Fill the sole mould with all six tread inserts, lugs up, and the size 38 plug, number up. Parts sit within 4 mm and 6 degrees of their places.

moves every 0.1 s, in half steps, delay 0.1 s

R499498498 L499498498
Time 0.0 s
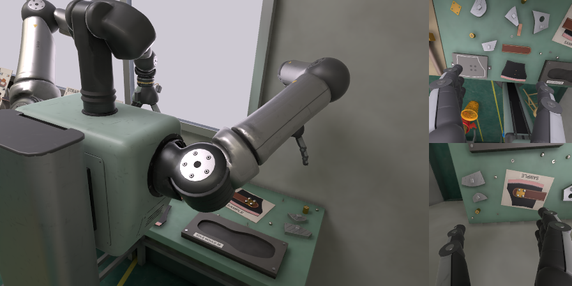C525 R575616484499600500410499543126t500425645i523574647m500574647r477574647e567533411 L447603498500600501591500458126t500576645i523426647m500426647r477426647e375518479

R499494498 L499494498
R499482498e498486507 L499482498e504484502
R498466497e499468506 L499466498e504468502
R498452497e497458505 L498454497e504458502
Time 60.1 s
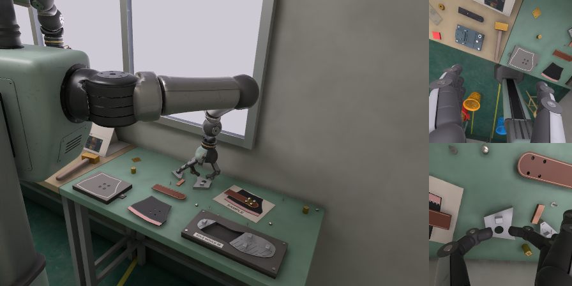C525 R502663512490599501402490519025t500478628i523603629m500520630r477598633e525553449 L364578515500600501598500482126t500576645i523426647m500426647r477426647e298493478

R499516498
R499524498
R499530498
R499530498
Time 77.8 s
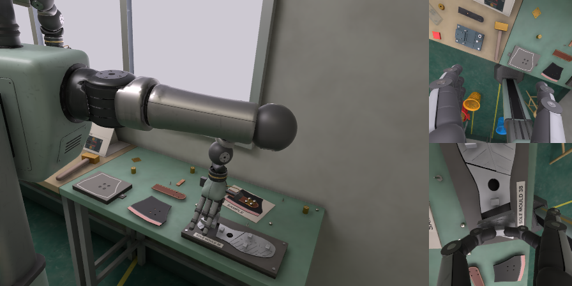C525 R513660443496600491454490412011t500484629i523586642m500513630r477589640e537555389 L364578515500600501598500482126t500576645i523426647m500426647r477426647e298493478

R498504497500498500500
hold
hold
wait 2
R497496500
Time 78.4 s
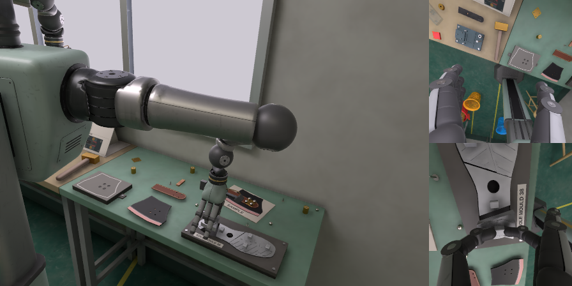C525 R513661443495600491455490411011t500484629i523586642m500513630r477589640e537555389 L364578515500600501598500482126t500576645i523426647m500426647r477426647e298493478

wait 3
R500504500
R502510499
R502514499
R500514497
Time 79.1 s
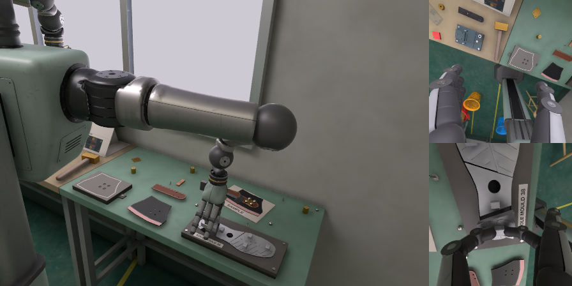C525 R513663443495600491455490411011t500484629i523586642m500513630r477589640e537555390 L364578515500600501598500482126t500576645i523426647m500426647r477426647e298493478

R499510498
R497508500
R497508500
R499508498
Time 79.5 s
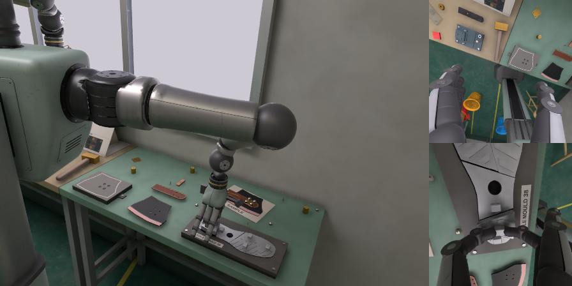C525 R513666443495599491455490411011t500484629i523586642m500513630r477589640e537555391 L364578515500600501598500482126t500576645i523426647m500426647r477426647e298493478

R498508497
R498510497
R497508500
R497506500
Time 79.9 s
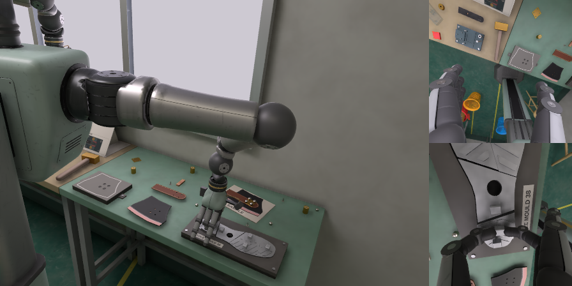C525 R513668443495600491455490411011t500484629i523586642m500513630r477589640e537556393 L364578515500600501598500482126t500576645i523426647m500426647r477426647e298493478

R499502498
hold
hold
Rt500508495i500501499m500487493
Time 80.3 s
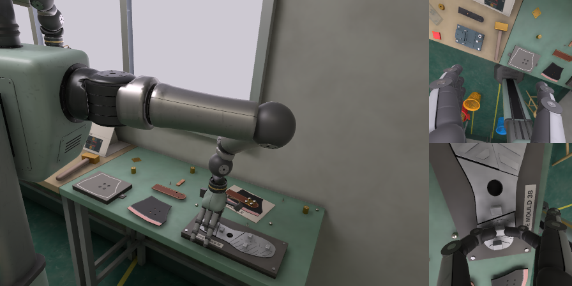C525 R513669443496600491455490411011t500484628i523586642m500513630r477589640e537556393 L364578515500600501598500482126t500576645i523426647m500426647r477426647e298493478

Rt500500501i500501500m500499500
Rt500499500m500500501
Rt500499500i500501499m500500499
Rt500499500m500500499
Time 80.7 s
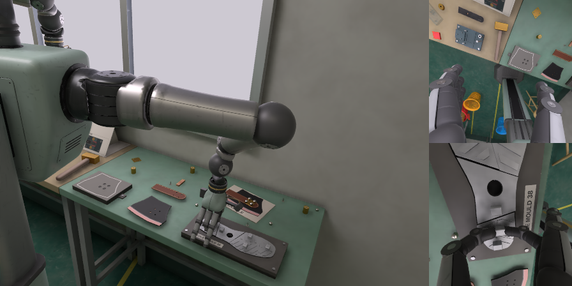C525 R513669443496600491455490411013t500483629i523586642m500515631r477589640e537556393 L364578515500600501598500482126t500576645i523426647m500426647r477426647e298493478

Rt500499500m500501500r500501499
Rt500496500i500499501m500503500
Rt500495500m500503500
Ri500500501
Ri500501499m500501500
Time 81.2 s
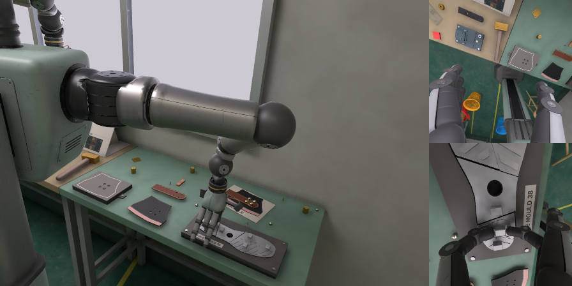C525 R513669443495600491455490411019t500481628i523586642m500517631r477589640e537556393 L364578515500600501598500482126t500576645i523426647m500426647r477426647e298493478

R497494500t500498500
R497488500
R494476502t500501501i500506496r500504497
R488462507500502500500t500502501i500512492r500508494
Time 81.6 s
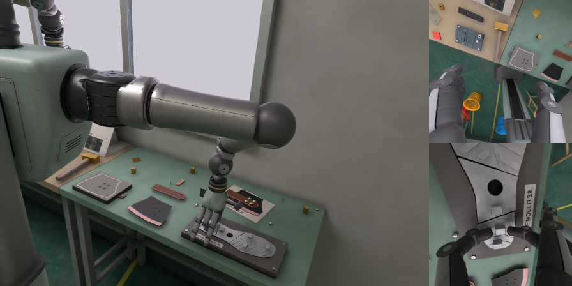C525 R513668443495600491455490411023t500478628i523583644m500518631r477590639e537556393 L364578515500600501598500482126t500576645i523426647m500426647r477426647e298493478

R470462526500508500500t500498501i500517487m500504500r500510493
R447474552500514500500t500496500i500514490m500505500r500508494
R432486566500518500500i500508494r500505496
R426496571500520500500t500498500
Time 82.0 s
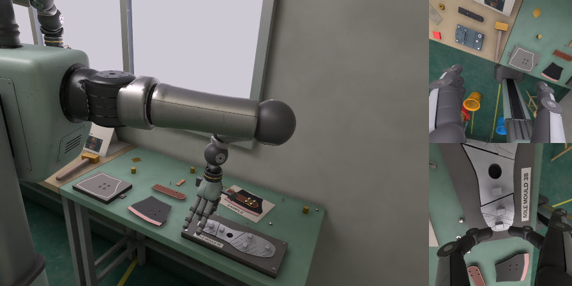C525 R507661449495600492450490414026t500477629i523595636m500521631r477600632e538555398 L364578515500600501598500482126t500576645i523426647m500426647r477426647e298493478

R426498571500520500500i500505496r500502498
R424498572500518500500
R423498570502520499500
R425498569502520499500i500503497r500502498
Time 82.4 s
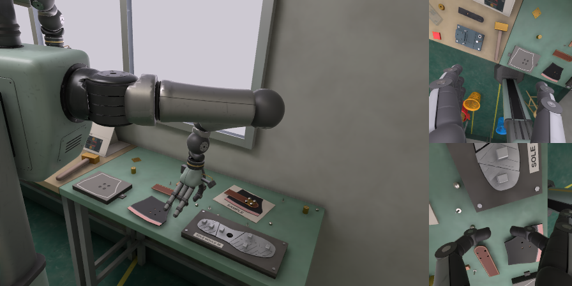C525 R491661465494599492438490422030t500475629i523600631m500523631r477601631e536555422 L364579515500600501598500482126t500576645i523426647m500426647r477426647e298493478

R426498571501520502500r500503497
R427500569501520502500
R426498571500520500500i500503497
R426498568500518500500
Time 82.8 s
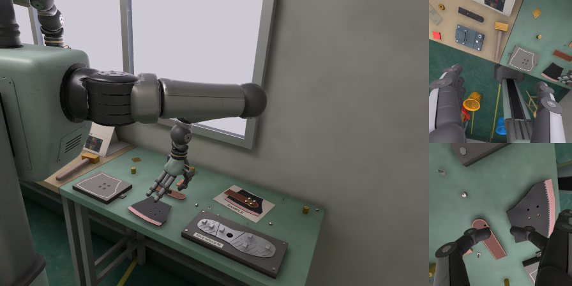C525 R475661481493600493427490433030t500475629i523600631m500523631r477600631e528557443 L364578515500600501598500482126t500576645i523426647m500426647r477426647e298493478

R427498569501518502500e444504581
R427498569503520500500
R427498569502520499500
R427498569500518500500
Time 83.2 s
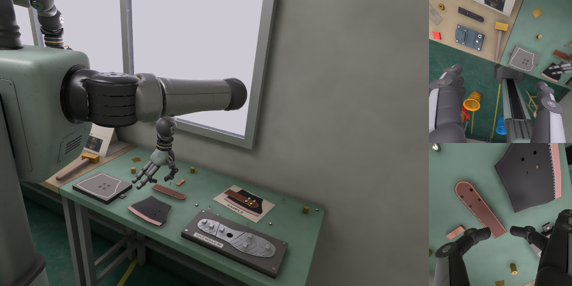C525 R459661497492600495418490444030t500475629i523600631m500523631r477600631e516558461 L363579515500600501598500482126t500576645i523426647m500426647r477426647e298494478

R426500571500518500500
R427498569503520500500
R427498569503520500500
R427498569500520500500
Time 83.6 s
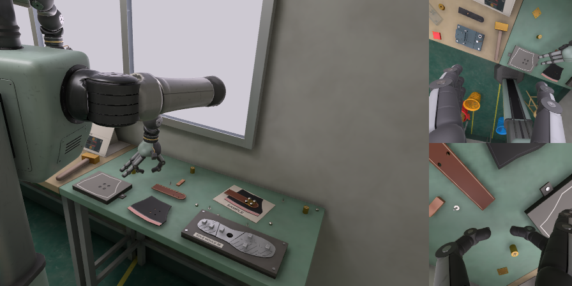C525 R443661513491600496410490457030t500475629i523600631m500523631r477600631e501561474 L363579515500600501598500482126t500576645i523426647m500426647r477426647e298493478

R429500565500518500500
R437502559503516500500
R451504548503514500500e433504527
R466508531503510500500
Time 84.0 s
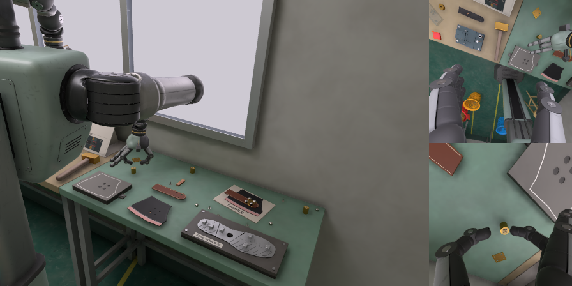C525 R427661527491600497405490470030t500475629i523600631m500523631r477600631e484564483 L363579515500600501598500482126t500576645i523426647m500426647r477426647e298493478

R484510515
R495506504
hold
R503498498500500500500
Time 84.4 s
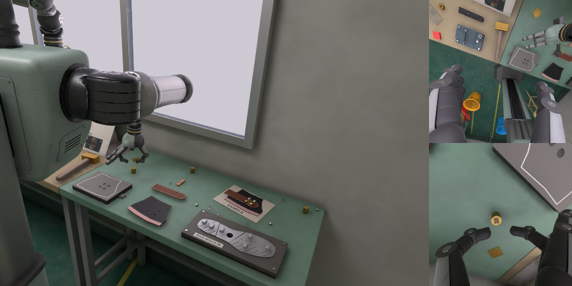C525 R422663532491600498404490474030t500475629i523600631m500523631r477600631e476564486 L363579515500600501598500482126t500576645i523426647m500426647r477426647e298493478

hold
R500498497
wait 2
R503498498
hold
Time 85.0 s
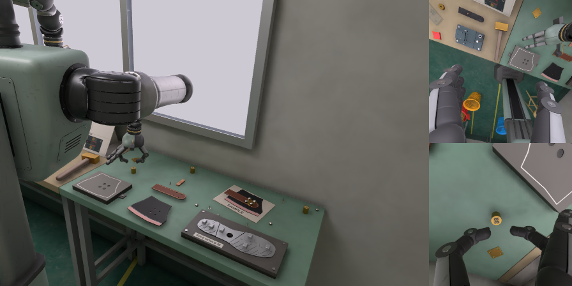C525 R422663532491600498404491474030t500475629i523600631m500523631r477600631e476564486 L363579515500600501598500482126t500576645i523426647m500426647r477426647e298493478

hold
R502498496
hold
hold
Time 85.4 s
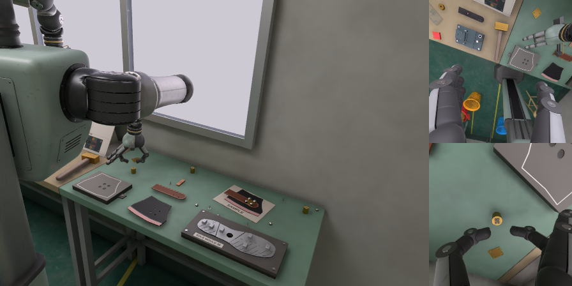C525 R423663532491600498404491474030t500475629i523600631m500523631r477600631e477564486 L363579515500600501598500482126t500576645i523426647m500426647r477426647e298493478

R502506496
R506516495501502502500
R508526494
R506530495
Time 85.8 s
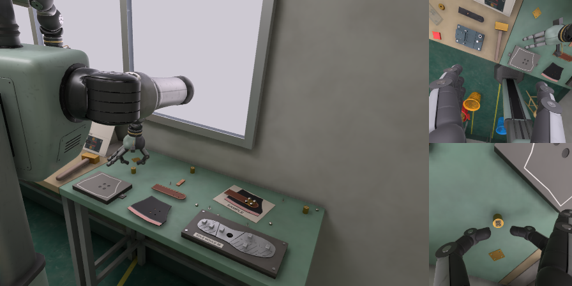C525 R423666532490600498404490475030t500475629i523600631m500523631r477600631e477566485 L363579515500600501598500482126t500576645i523426647m500426647r477426647e298493478

R502528496
R500522497t500502500i500502498m500498500r500502498
R500512497500500500500t500505500m500495500
R500504497m500495500
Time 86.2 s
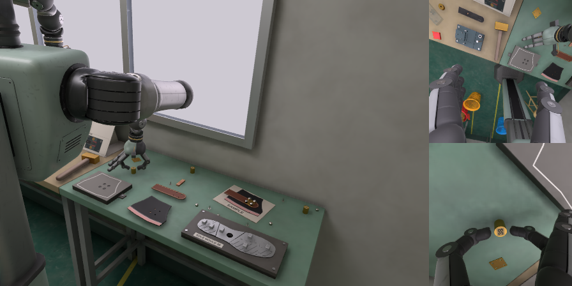C525 R424672532490599498404490475029t500476629i523600632m500522631r477600632e477569485 L363579515500600501598500482126t500576645i523426647m500426647r477426647e298493478

R500500497t500504500m500495500
Rt500503500i500503497m500495500
Rt500503500m500495500
Rt500498500m500499500
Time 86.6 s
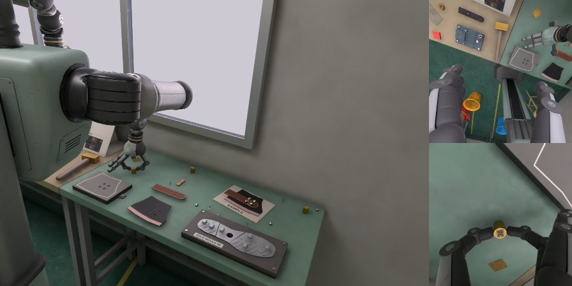C525 R424672531490599498404490475018t500480629i523599632m500516631r477600632e476570485 L363579515500600501598500482126t500576645i523426647m500426647r477426647e298493478

Rt500504497i500502498m500491495r500502499
Rt500511493i500499501m500481488r500499501
Rt500516490i500496503m500476483r500495504
Rt500515491i500495504m500478485r500494505
R500496497t500517491i500494504m500476485r500494505
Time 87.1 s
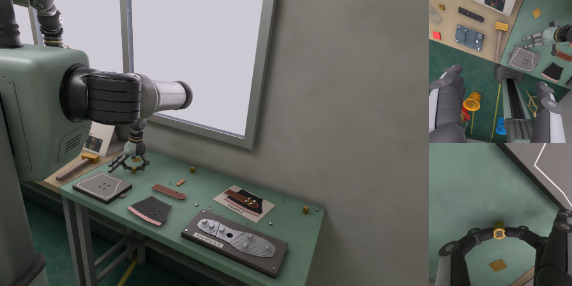C525 R424672532490599498404490475015t500481628i523597634m500514629r477599633e476570485 L363579515500600501598500482126t500576645i523426647m500426647r477426647e298493478

R500490497i500494504r500494505
R502480499i500495504
R503460498t500516490i500494504m500476483r500496503
R508442491
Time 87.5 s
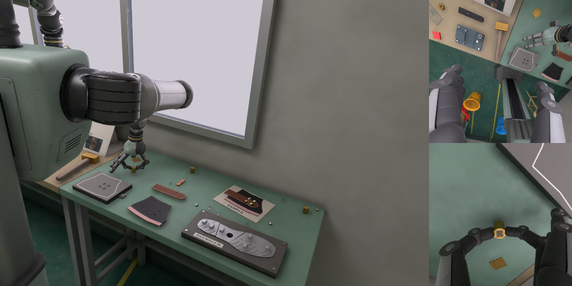C525 R424670531490600498404490475015t500482629i523590639m500514630r477590639e477569485 L363579515500600501598500482126t500576645i523426647m500426647r477426647e298493478

R531440471500494500500i500498501
R555452447500486500500
R572472433500484500500i500499500e583474463
R579490426498482501500i500498501
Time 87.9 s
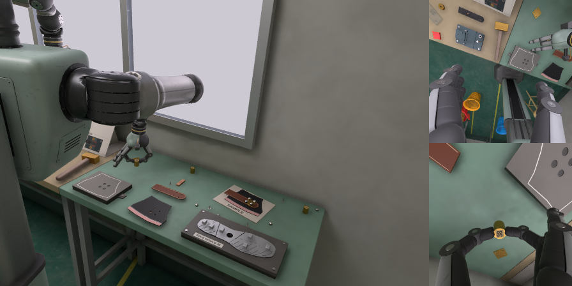C525 R430659526491600498405490470015t500482629i523586642m500514630r477589640e488562481 L363579515500600500598500482126t500576645i523426647m500426647r477426647e298493478

R581496424498482501500i500497502
R581498424499482498500i500496502
R579498426499480498500
R577498427498480501500i500499500
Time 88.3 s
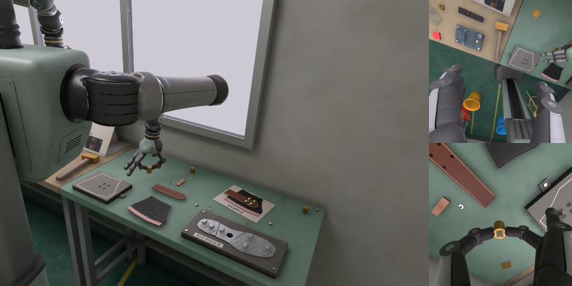C525 R448658509491600497410490457015t500482629i523583643m500514630r477589640e507559470 L364578515500600501598500482126t500576645i523426647m500426647r477426647e298493478

R579500426498482501500i500499500
R581500424499482498500i500498501e557486430
R579498426499482498500
R578498424500482500500i500497501
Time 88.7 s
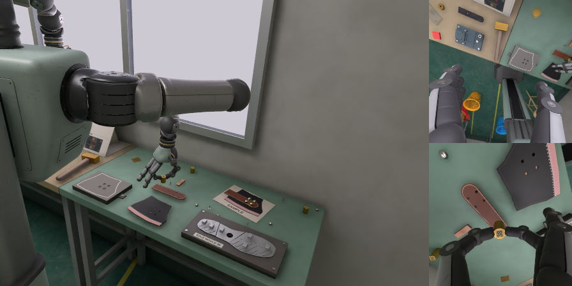C525 R465658494492600495417490445015t500482629i523580644m500514630r477589640e522557454 L364579515500600501598500482126t500576645i523426647m500426647r477426647e298493478

R578498424500482500500
R579498426499482498500
R579498426499482498500
R579498426500482500500
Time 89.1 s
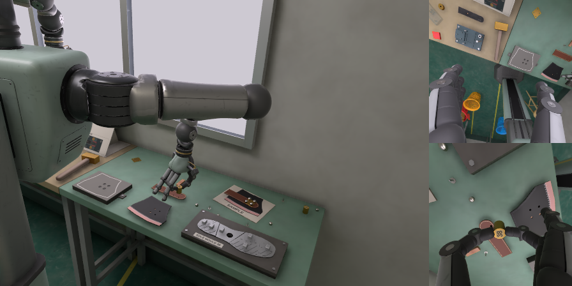C525 R483658477492600494426490434015t500482629i523577645m500514630r477589640e533556433 L364578515500600501598500482126t500576645i523426647m500426647r477426647e298493478

R577498427500482500500
R578498424499480498500
R576498425499480498500
R576498425500482500500
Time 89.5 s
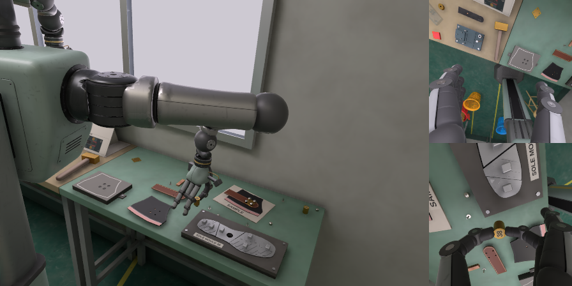C525 R501658461493600493436490424015t500482629i523577645m500514630r477589640e538555409 L364578515500600501598500482126t500576645i523426647m500426647r477426647e298493478

R579498423500482500500
R578498424499482498500
R570502433499482498500
R561510442500484500500
